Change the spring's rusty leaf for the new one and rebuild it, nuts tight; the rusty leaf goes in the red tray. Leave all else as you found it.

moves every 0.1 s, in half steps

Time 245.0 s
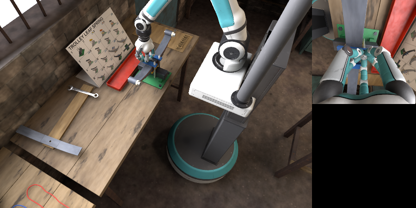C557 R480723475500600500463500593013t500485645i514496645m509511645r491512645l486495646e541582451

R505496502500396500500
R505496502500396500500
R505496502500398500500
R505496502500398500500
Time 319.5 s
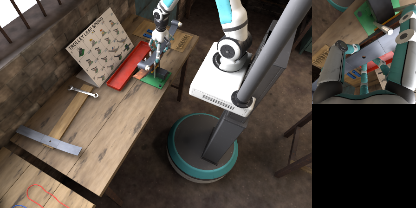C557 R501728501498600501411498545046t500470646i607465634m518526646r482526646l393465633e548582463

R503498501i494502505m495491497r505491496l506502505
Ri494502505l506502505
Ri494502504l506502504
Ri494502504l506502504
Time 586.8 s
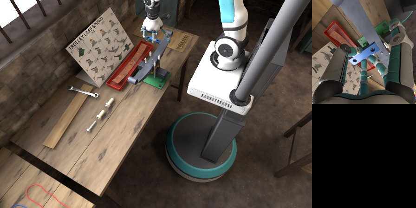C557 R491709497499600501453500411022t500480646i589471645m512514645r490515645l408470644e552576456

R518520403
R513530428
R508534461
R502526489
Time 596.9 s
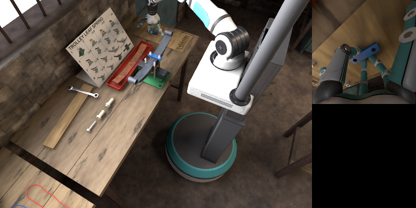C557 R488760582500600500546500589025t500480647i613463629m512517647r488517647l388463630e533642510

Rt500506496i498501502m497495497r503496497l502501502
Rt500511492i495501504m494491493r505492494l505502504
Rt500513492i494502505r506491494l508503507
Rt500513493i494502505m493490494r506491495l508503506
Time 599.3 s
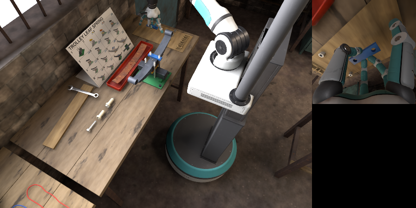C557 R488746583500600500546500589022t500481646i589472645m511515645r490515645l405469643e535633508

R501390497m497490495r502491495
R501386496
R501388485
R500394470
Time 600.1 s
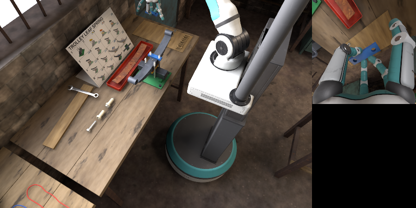C557 R488709562500600501546500589022t500480646i589472645m511515645r489515645l405469643e541600490

R499490386
R500496388
R502498387
R502498387
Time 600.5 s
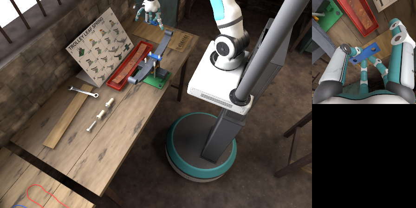C557 R488708537500600501546500589022t500480646i589472645m511515645r489515645l405469643e544588477

R502496387
R502496387
R501498390
R501498390
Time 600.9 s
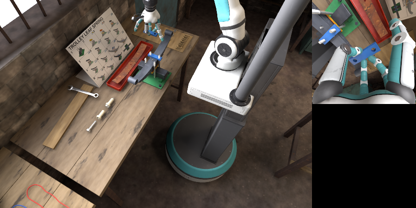C557 R487708513500600501546499589022t500480646i589472645m511515645r489515645l405469643e547581464

R502498389
R502498389
R502500387
R501504390
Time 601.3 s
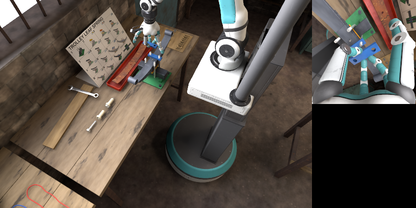C557 R487709488500600501546499589022t500480646i589472645m511515645r489515645l405469643e551576452

R501514398t501514492r500491496
R502524413
R503532446
R503532478
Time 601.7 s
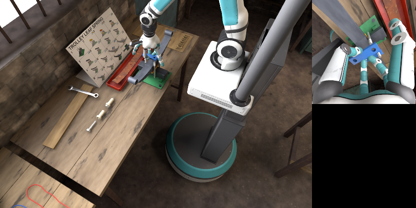C557 R487715472500600501546499589022t500480646i589472645m511515645r489515645l405469643e550575447

R503518497
R503504501
hold
hold
Rm499489496r501491497
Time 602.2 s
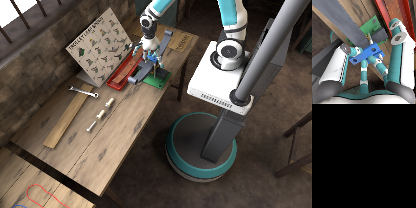C557 R487716472500600500546500589022t500480646i589472645m511515645r489515645l405469643e549576448

hold
R503498503
hold
R503498503
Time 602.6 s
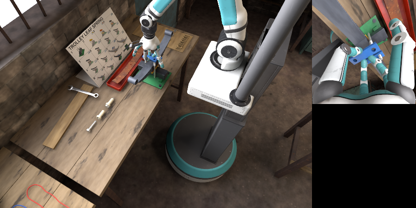C557 R487716472500600500546500589022t500480646i589472645m511515646r489515645l405469643e549576448

hold
hold
hold
R504502499
R504506499501500502500
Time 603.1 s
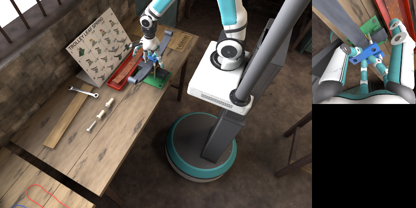C557 R487717472500600500546500589022t500480646i589472645m511515646r489515645l405469643e548576448

R504508499
R504510499
R504510499
R504508499
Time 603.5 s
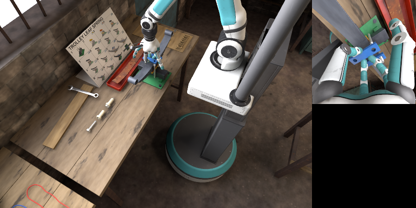C557 R487720471499600500546500589022t500480646i589472645m511515646r489515645l405469643e547577449

R503504501
R503500501
hold
hold
R504508501
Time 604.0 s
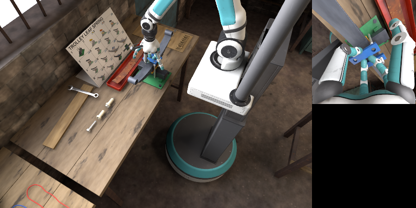C557 R487720471499600500546500589022t500480646i589472645m511515646r489515645l405469643e546577449

R504516501
R503520501
R503520501503500501500
R503516501
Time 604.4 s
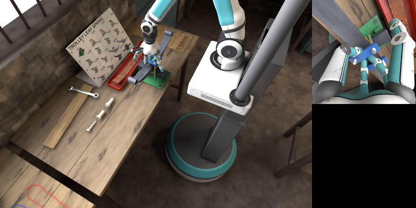C557 R487725472499600501547499589022t500480646i589472645m511515646r489515645l405469643e542579450

R503510501
R503506501
hold
hold
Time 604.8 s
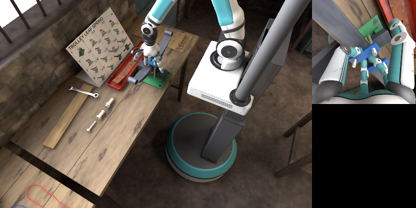C557 R487727472499600501546499589022t500481645i589472645m511515646r489515645l405469643e541580450

Rt500507496m499494497r500495498l497499498
R503500501500498500500t500499500m500499500r500499500l499500500
Rm500501500r499500500
R503500501500502500500m501501500r499501500
Rt500499500r499501500
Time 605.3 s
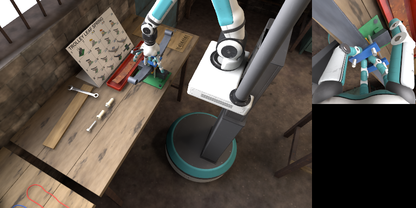C557 R487727472499600501546499589025t500479646i589472645m511517646r488516646l405469643e541580451

Ri502499499m502501500r498502500
Rt500494500i506498497m505505500r496505500l496499497
Rt500493501i514495492m506506501r495506501l490497493
Rt500492501i516495490m506507501r495507501l487496491
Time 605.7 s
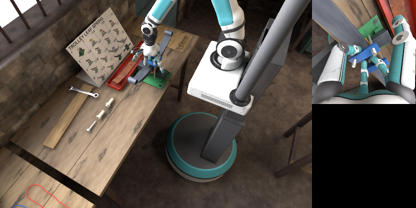C557 R487727472499600501547499588035t500475645i598469641m515520646r485520646l399467639e541580451

R504490499t500493502i515495490m504506501r496506502l487496490
R504474499t500494502i511496492l494498495
R504452501t500500501i507497494m499500500r500500501l496498496
R503430501t500503500m498498500r501498500l496498496
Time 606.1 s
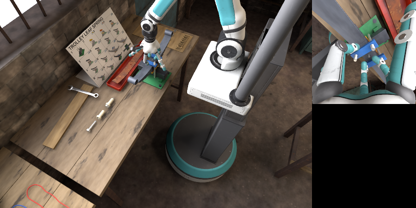C557 R487719472499600501547499588045t500469647i611464631m518525647r482525647l391464632e546578449

R509426520500488500500i501500498
R519440555500464500500i504499496
R528460583497446499500i504499496l499500499
R534478598499436498500
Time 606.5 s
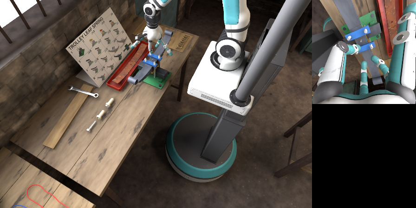C557 R491708485499600500518500598040t500472647i610464632m516523647r483523647l388463629e555574448

R535492602500432500500i504499496
R535498602500432500500
R535498602502432499500i504499496
R535498602502432499500
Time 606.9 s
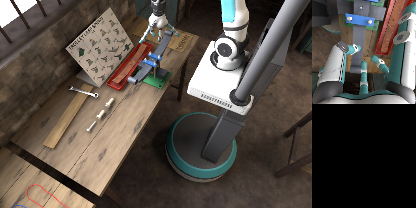C557 R499707507499600499467500594040t500472647i610464632m516523647r483523647l387463629e556575456

R535498602502432499500
R535498602502430499500
R534498600504430499500
R534500600504432499500
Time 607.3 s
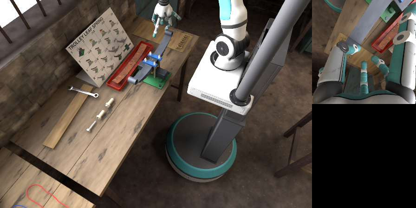C557 R506707530499600499424500565040t500472647i610465632m516523647r483523647l387463629e555579466

R533500597502434499500
R531498591502438499500
R528498575502448499500
R520498552502464499500
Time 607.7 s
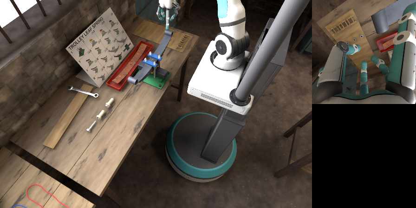C557 R513707548499600499404500527040t500472647i610465632m516523647r483523647l387463629e555584477

R512498528502480499500
R505498509502492499500
hold
hold
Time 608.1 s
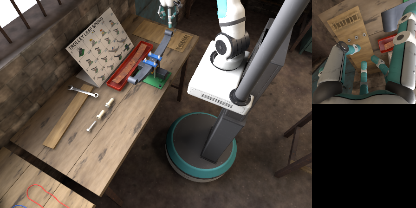C557 R513707551500600500402500521040t500472647i610465632m516523647r483523647l387463629e555585479

hold
hold
R501498496
hold
hold
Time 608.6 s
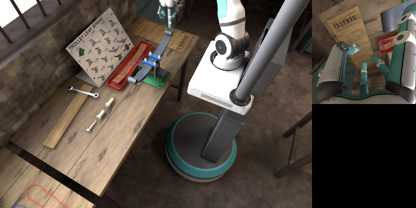C557 R513707550500600500402500521040t500472647i610465632m516523647r483523647l387463629e555585478

hold
Rt500497501i502499498m502502501r499502501l501500501
Rt500482505i496501503m510514505r490514504l507502506
Rt500461505i486504510m524532505r477532505l517506513
Rt500449500i479507513m531543500r469543500l523508515
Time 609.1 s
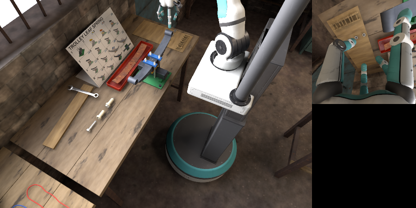C557 R513707550500600500402500521090t500446653i600468640m531542652r469542652l397467637e555585478

Rt500457495i482506509m527538495r473538495l521507512
Rt500474494
Rt500488497
Rt500495499
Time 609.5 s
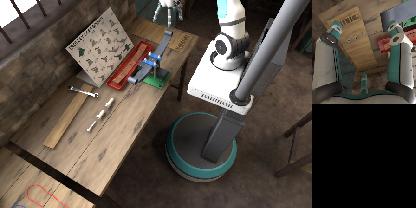C557 R513707550500600500402500521158t500410647i585473647m552572647r448572647l414472646e555585478

hold
Rt500501500
R509500501t500505500i496501500m498497500r502497500l504501500
R523502507t500508500i493502500m496494500r504494500l507502500
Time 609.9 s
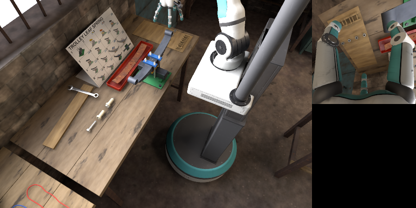C557 R514707551500600500402500521158t500413647i583473647m551571647r449571647l417473647e555585479

R537518511t500510499i490503500m494492500r506491500l509503500
R546542512t500510500i490503500m494491500r506491500l510503500
R539568510t500508500i490503500m494491500r506491500l510503500
R519586506t500506500i490503500m494491500r506491500l510503500
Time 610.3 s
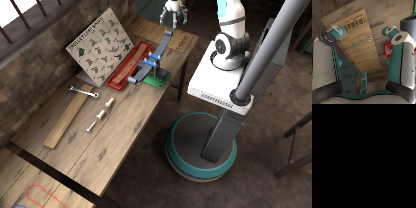C557 R522719553500600500402500521133t500424647i571477647m544560647r456560647l429477647e556587483

R504596501t500505500i489504500m494491500r507491500l511503500
R501598497t500506500i489504500m493491500r507491500l511504500
R501598497t500507500i489504500m493491500r507491500l511504500
R499596496t500508500i489504500m493491500r507491500l511504500
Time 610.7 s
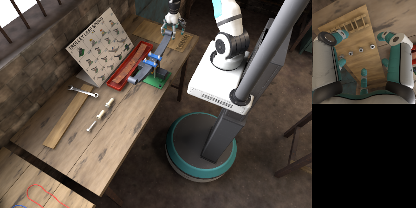C557 R522741553500600499402500521111t500432647i558481647m536550647r464549647l441481647e551598494

R485582493t500508500i489504500m493491500r507490500l511504500
R466558486t500508500i488504500m493490500r507490500l511504500
R459534484t500509500i489503500m493490500r507490500l511504500
R463518485t500509500i489503500m493490500r507490500l511503500
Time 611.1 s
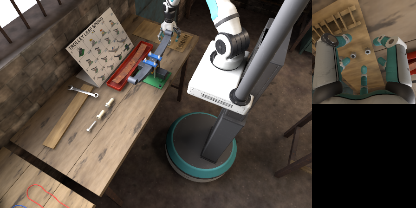C557 R515753551500600500402500521085t500442647i545486647m528539647r472538647l454485647e545607499

R478506491t500509500i489503500m493490500r507490500l512503500
R492500494t500510500i489504500m493490500r507490500l512503500
Rt500511500i489504500m493490500r507490500l512504500
Rt500511500i488504500m493490500r507490500l512504500
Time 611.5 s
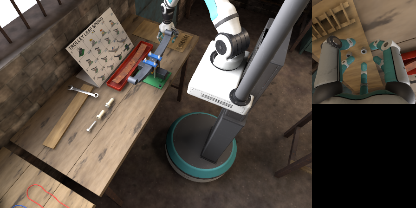C557 R513754550500600500402500521059t500455647i533490647m520527647r481527647l468489647e543608499

Rt500511500i490503500m496495500r503495500l507503500
Rt500511500i495501500m496495500r503495500l505502500
Rt500511500i496501500r502497500l504501500
Rt500511500
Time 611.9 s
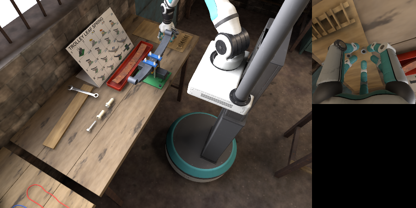C557 R513754550500600500402500521040t500468647i525492647m515522647r484521647l474492647e543608499

Rt500503499i494502498m496495498r504495498l506502498
Rt500501500i499500500m500499500r501500500l501501500
Rt500503500
Rt500506498i497501498m498497498r502497498l504501498
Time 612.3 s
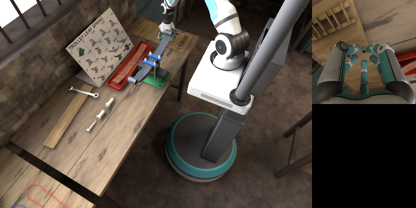C557 R513754550500600500402500521035t500473647i523492647m515520647r486520647l477493647e543608499

Rt500503500i501500500m501501500r499501500l499499500
hold
Rl497499501
R502506499
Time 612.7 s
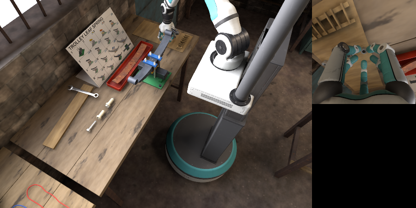C557 R513754550500600500402500521034t500475647i523492646m515520646r485520646l476492646e543608499

R503516501
R503520501
R500520500
R500516500
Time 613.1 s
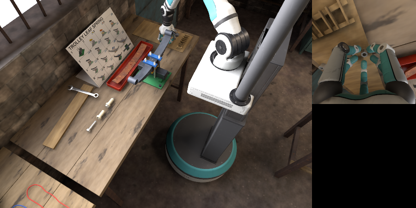C557 R513759551500600500402500521035t500475647i523492646m515520647r485520646l476492646e542611501

R501514497
R501508497
hold
R502498499
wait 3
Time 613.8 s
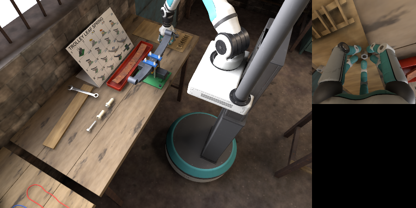C557 R513760551500600500402500521035t500475647i523492646m515520647r485520646l476492646e541613502

R501498497500498500500t500504500i498501500m498498500r502498500l503501500
Rt500507500i494502500m496495500r504495500l506502500
R501498497500496500500t500506500i491503500m494492500r506492500l509503500
Rt500506500i496501500m497496500r503496500l505502500
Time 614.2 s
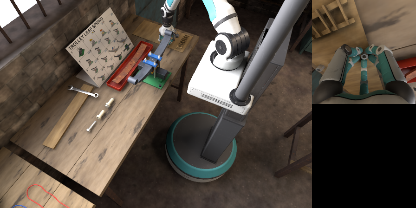C557 R513760550500600500402500519022t500481647i518494647m511515647r489515647l482494647e541613502

R502498499500498500500t500505500i495502500m497495500r503496500l505502500
R502498499500496500500t500504498i496501498m498497498r502497498l504501498
Rt500507496i491503495m494492495r506492495l509503495
R501498497500498500500t500509494i487504492m491488492r508488492l513504492
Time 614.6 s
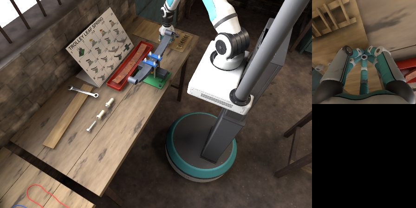C557 R513760551500600500401500517015t500485646i514495645m509512646r491513646l486495646e541613502

Rt500509496i488504494
hold
Ri489504494r508490493l511505493
Ri488504493r508489493
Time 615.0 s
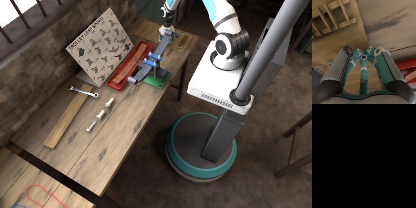C557 R513760550500600500401500517013t500486646i513495646m509512646r491512646l486495645e541613502

Rt500509495l512506493
R500490500500502500500
R502484499500504500500m491489492r509488492
R501482497500506500500i487504492
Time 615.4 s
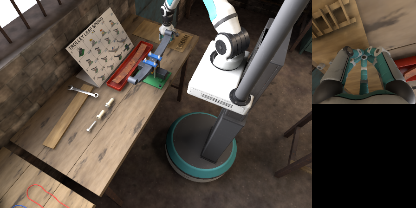C557 R513758551500600500402500519013t500486646i513495646m509512646r491512646l486495645e542612501

R501484497500506500500
hold
R502496499
hold
hold
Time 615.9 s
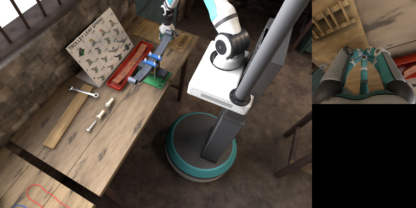C557 R513757550500600499402500521013t500486646i513495645m509512646r491512646l486495645e542610500

R500478500
R500456500
R501430497
R503410497
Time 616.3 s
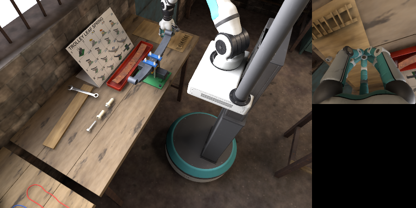C557 R513745551500600500402500521013t500486646i513495645m509512646r491512646l486495645e544604497

R501396497
R501392496500498500500
R496392489500490500500
R492396477500478500500
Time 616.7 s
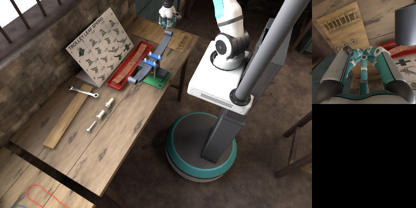C557 R512722549500600500401500515013t500486646i513495645m509512646r491512646l486495645e550591486

R482410453500454500500
R472426431500430500500
R464452413499412498500
R461476403499402498500
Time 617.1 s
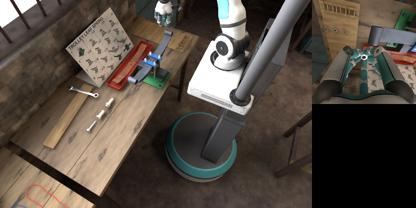C557 R505708533500600501408500460013t500486646i513495645m509512646r491512646l486495645e553582472

R459490400497398499500
R459496400498396501500
R459498400498396501500i488505493r509487491l512507493
R459498400498396501500
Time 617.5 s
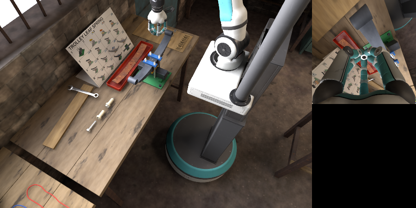C557 R496708511500600500465501406013t500486646i513496645m509512646r491512646l486495646e552578461

R459498400498396501500
R459500400498396501500
R459502400498396501500
R460506402499398503500
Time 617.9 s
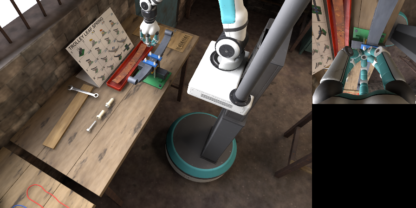C557 R486708489501600500543500409013t500486646i513496646m509512646r491512646l486496646e551576453

R465518409499406503500
R470528424498420501500
R482534453498450501500
R494534483498480501500
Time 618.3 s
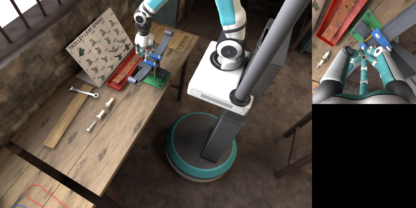C557 R480715475501600500581500441013t500486646i513496646m509512646r491512646l486496646e546577449

R501520497
R503504501
hold
hold
